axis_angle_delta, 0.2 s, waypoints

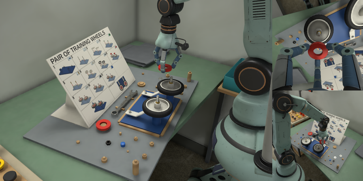R 307 -104 186, 1 0 -100, 81 58 0, 53, tips 0 -33 146, 30 18 146, -30 17 146. Base. Camera 35 789 644, 35 -77 -53, -91 -42 0

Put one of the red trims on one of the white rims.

position: -1.0 0.6 0.2; rotation: 0.09 0.09 -0.99 4.2; gripper: 3.8; thumb: 0.0 0.8 -0.2; index: -1.0 -0.6 -0.3; middle: 1.1 -0.6 -0.3
base: 0.0 0.0 0.0
